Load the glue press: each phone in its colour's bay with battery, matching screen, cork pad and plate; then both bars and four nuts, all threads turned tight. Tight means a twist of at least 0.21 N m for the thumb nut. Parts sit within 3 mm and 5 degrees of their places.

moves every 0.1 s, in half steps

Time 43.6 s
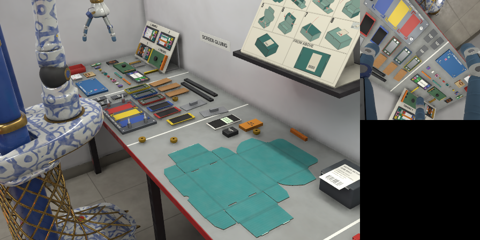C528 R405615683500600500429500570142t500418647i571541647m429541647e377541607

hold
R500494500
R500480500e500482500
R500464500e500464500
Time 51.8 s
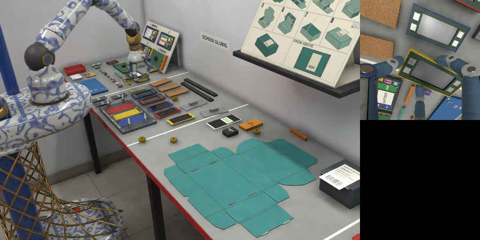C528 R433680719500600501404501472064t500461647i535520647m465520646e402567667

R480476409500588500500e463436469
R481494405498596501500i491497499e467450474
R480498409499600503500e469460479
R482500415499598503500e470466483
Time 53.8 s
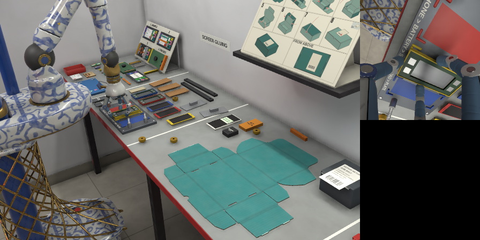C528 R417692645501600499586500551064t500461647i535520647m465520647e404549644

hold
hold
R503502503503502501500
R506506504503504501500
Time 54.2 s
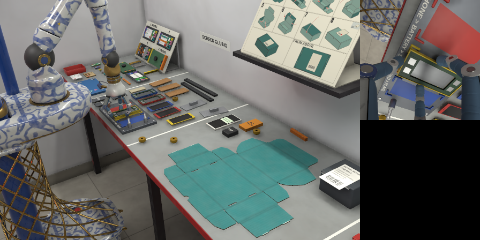C528 R418693645500600500587500550064t500461647i535520647m465520647e404550643

R505508502
R502506499
R500502500
R500500500
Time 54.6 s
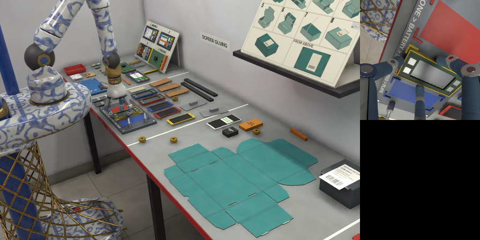C528 R418694645500600500587500550064t500461647i535520647m465520647e407551643

hold
hold
Rt500502499i496498499m505498499
Rt500499500i499500500m500500501
Ri501500500m499501500
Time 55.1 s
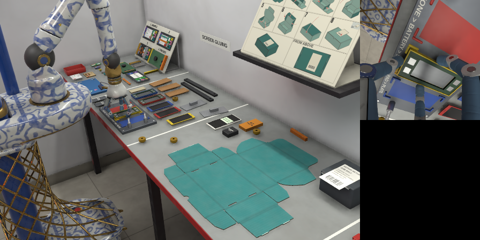C528 R418694645500600500587500550065t500460646i536520647m464520647e407551643

Rt500498500i501501500m498501500
Rt500498500i502501500
Rt500497500i502502500m498501500
Rt500497500i503502500m497502500
Rm498501500
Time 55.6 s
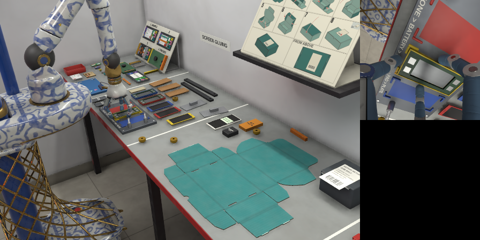C528 R418694645500600500587500550073t500456646i539522647m461522647e407551643

hold
Rt500499500
R500488500t500497500i502501499m498501499
R500466500
R506446511i501501500
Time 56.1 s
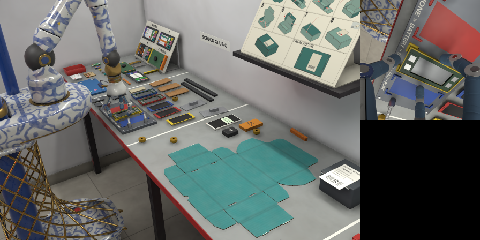C528 R419691645500600500587500550076t500454646i540523646m460523647e401548645

R518432527m499501500
R533442545
R546468562
R556490573498498501500
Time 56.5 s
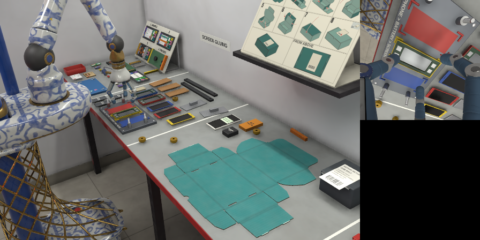C528 R425679655500600500587500550078t500453646i541524647m459524646e386545654

R560498578
R558500579e501542551
R558500577
R552512573
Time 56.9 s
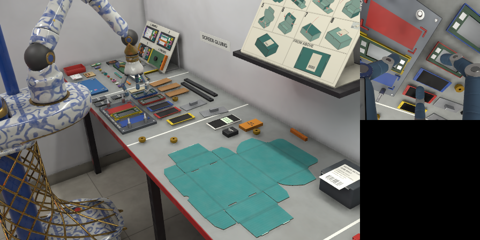C528 R438679672499600499586501550078t500453646i541524647m459524647e387554665

R546530564500498500500
R536544547
R517548524
R504536505
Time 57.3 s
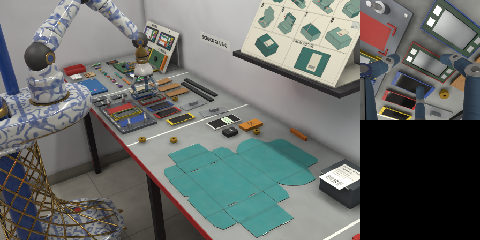C528 R445688682499600498586502551078t500453646i541524647m459524647e392565672

hold
R500502500
hold
hold
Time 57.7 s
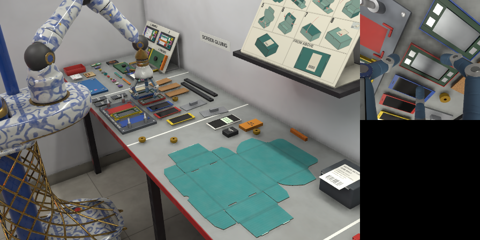C528 R445689682499600499586501551078t500453646i541524647m459524647e393566672

R500516500
R500532500
R500532500
R498526501
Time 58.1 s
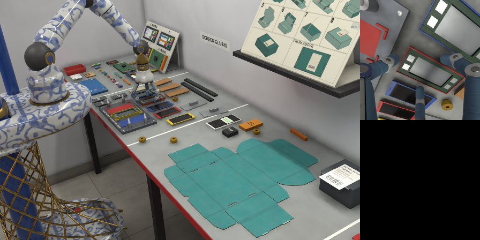C528 R445695682499600499586501551078t500453646i541524647m459524647e395569673

hold
R500504500
hold
Rt500506500i495497500m505497500
Rt500511500i490494500m510494500
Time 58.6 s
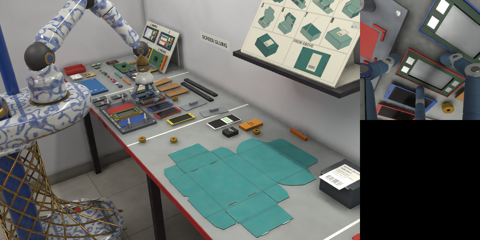C528 R445697682499600499586501551077t500454646i540523647m460523647e396570673

Rt500512500i490494500m510494500
Rt500501500i498499500m501499500
Rt500502499i495497498m505497499
Rt500504499i493496498m507496498
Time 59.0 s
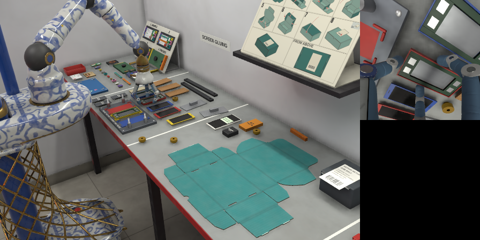C528 R445696682499600499586501551066t500459647i535521647m464520647e396570673

Rt500507499i492495498m509496498
hold
R500500500
Rt500505499i492496498
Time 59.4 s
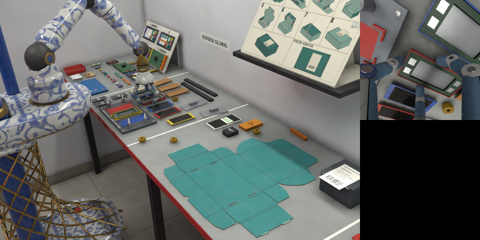C528 R445697682499600499586501551063t500461647i535520647m465520646e396570673

hold
R500486500
R499464498
R492442495e471462489
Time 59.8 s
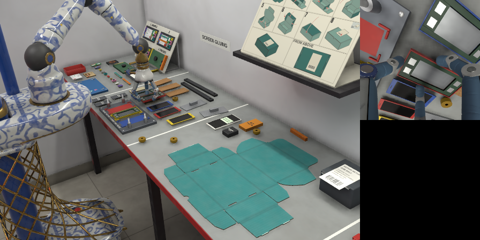C528 R445691682499600499586501551063t500461647i535520646m465520646e395568672

R481424488e459446481
R460430478e454440472
R436458464e455444469
R421482456i492497499e459450470
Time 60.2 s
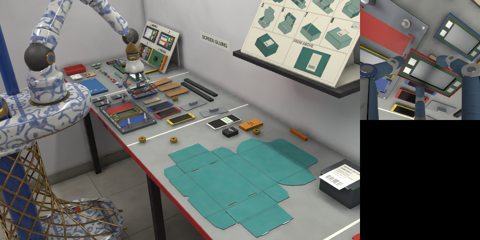C528 R434679676500600500586500551063t500461647i535520646m465520646e385555666

R417494451e464456470
R415500452e468462471
R415504452e474468469
R425520457e492482477
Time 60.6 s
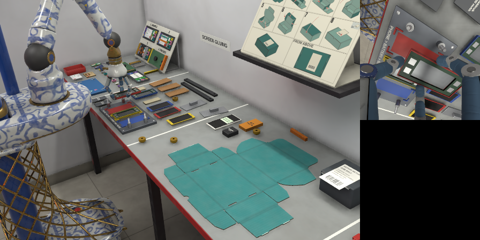C528 R416680666500600500586500551064t500461647i535520647m465520646e378546659

R438544465e523502494
R460556476e548518504
R481554490e561528504
R494538496e549524501
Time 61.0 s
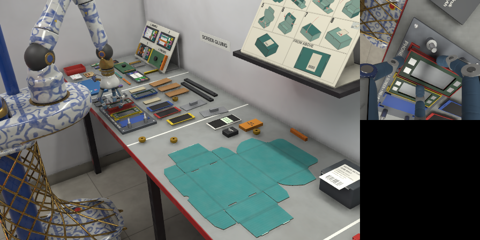C528 R408691662499600499586501551064t500461647i535520647m465520646e387549659

R500516500e523510500
Re506502498
hold
hold
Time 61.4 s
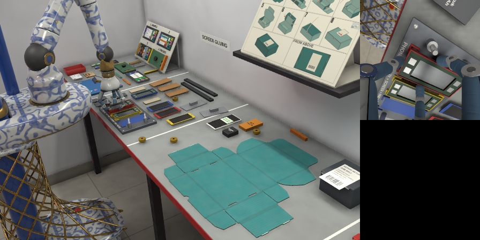C528 R408692662499600499586501551064t500461647i535520647m465520646e390551659

R502506499502502499500
R502512499i491497498
R502508499
hold
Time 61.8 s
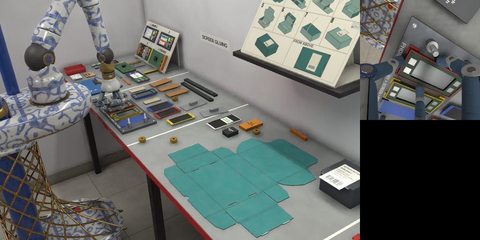C528 R409694662499600500586501550063t500461647i535521647m465520646e393552658

hold
hold
R500500500t500502499i496498499m504498499
Rt500501500i500500501m501500500
Rt500499500i501501500m499501500
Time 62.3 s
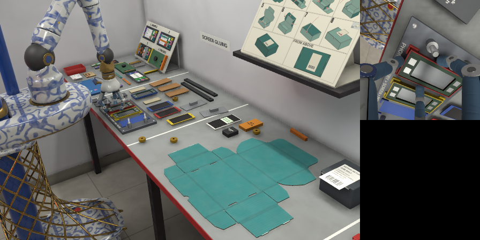C528 R409694662500600500586501550065t500461646i535521647m464521647e393552657

Rt500498500i502501500m499501500
Rt500497500i502501500m498501500
Rt500497500i502502500m498501500
Rt500497500i503502500m497502500
Ri504502500m499501500
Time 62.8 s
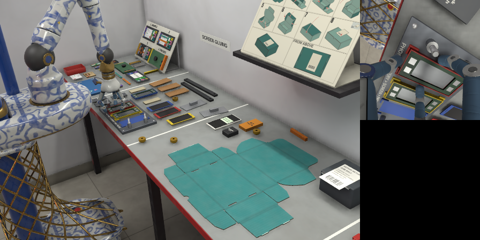C528 R409694662500600500586501550071t500457647i537522647m462522647e393552657

Ri503501500
Ri501500500
R500486500t500497500i502501500m498501500
R500464500
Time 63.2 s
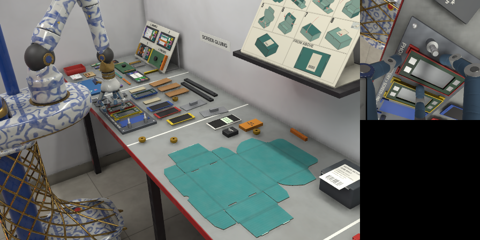C528 R409693662499600500586501550074t500456646i540523647m461523647e392551658

R506444511t500497500
R519434529
R533444550
R545468567e463516534
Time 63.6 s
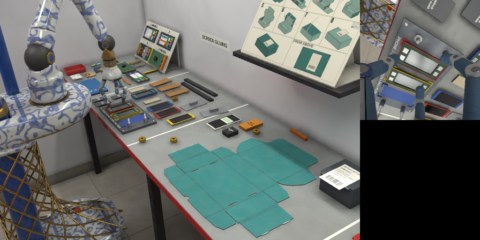C528 R412680667499600500586500550078t500453646i541524647m459523647e377546659

R554488580
R553498583
R555500582
R555500582
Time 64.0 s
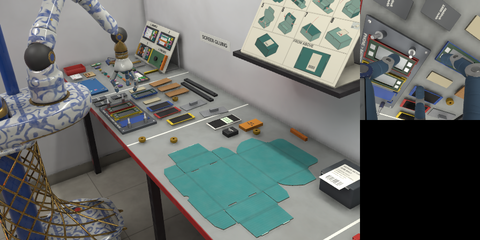C528 R424679685499600499586501550078t500453646i541524647m459523647e376554669

R551512577
R546530569502498499500
R533544550e523556534
R516548526
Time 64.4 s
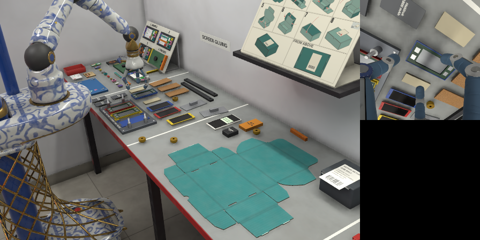C528 R434685700499600499586502551078t500453646i541524647m459523647e381566677

R505538507i500499500
hold
hold
R500500500
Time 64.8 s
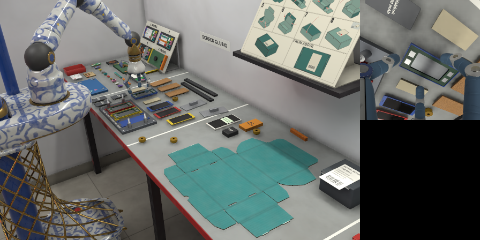C528 R434690701499600500586501551078t500453646i541523647m459523647e382569679

R500500500
R500508500
R500522500
R500532500
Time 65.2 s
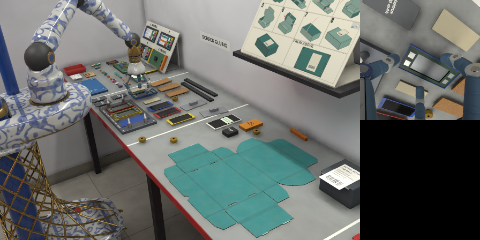C528 R435692701499600500586501551078t500453646i541523647m459523647e383571679

R497530499
R499518498
R500508500
R500502500
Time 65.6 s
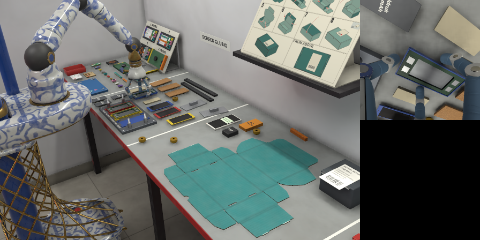C528 R434697701499600500586501551078t500453646i541523647m459523647e385573680

hold
Rt500506500i495498500m505497500
R500500500t500511500i490495500m510494500
Rt500512500i489494500m510494500
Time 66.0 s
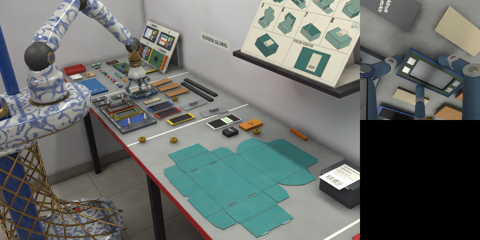C528 R434697701499600500586501551066t500460647i536521647m464520647e385573680

Rt500501500i498499500m502499500
Rt500502499i495497498m505497498
Rt500504499i493496498m507496498
Rt500507499i492495498m508496498
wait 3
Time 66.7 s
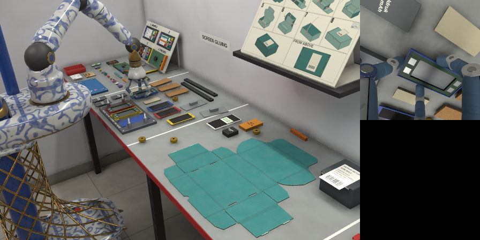C528 R434697701499600500586501551063t500461647i535520647m465520646e385573680

R500472500
R499444496
R498426477
R496422455i492497499e475440466
